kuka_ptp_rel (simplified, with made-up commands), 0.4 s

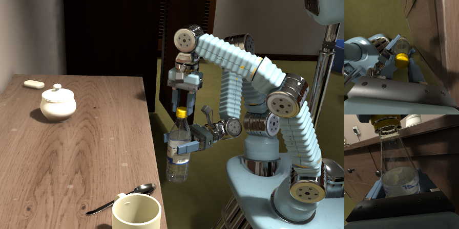R joints -34 25 14 135 -151 67 -34, 489 94 759, 93 37 -2, 37 -93 1, 73. L joints -24 23 14 64 -22 105 -92, 467 85 877, 0 0 -100, 82 -57 0, 36. Torso joints 236. Camera 731 1200 1398, -18 -88 -43, -98 17 7

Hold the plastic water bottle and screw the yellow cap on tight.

R: GRIP(67.4)
L: PTP_REL {A1 1.63, A2 0.33, A3 2.84, A4 -0.24, A5 -1.14, A6 0.49, A7 -16.54}
L: GRIP(0.0)
